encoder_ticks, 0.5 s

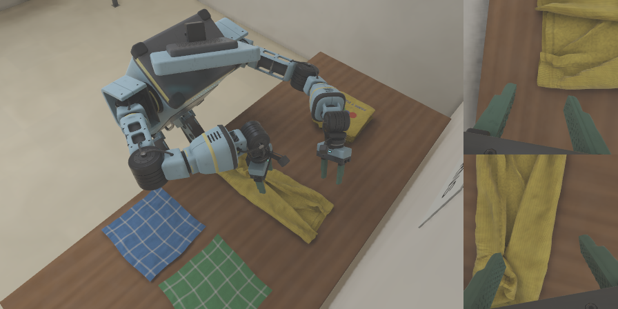R joints 138 32 -90 95 95 -83 41, 573 -108 967, 23 14 -96, 41 -91 -3, 84. L joints 117 22 -72 66 -102 70 -58, 722 93 908, 39 -35 -85, -88 10 -45, 55. Torso joints 315. Base. Camera 879 -669 1903, -39 47 -79, 74 67 4
3621,2407,1021,3133,3129,1102,2509,84,3382,2295,1230,2804,888,2848,1385,55,315,0,0,2048

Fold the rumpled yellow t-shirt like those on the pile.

3527,2401,1032,3031,3048,1235,2338,73,3341,2279,1253,2763,887,2803,1560,52,315,0,0,2048
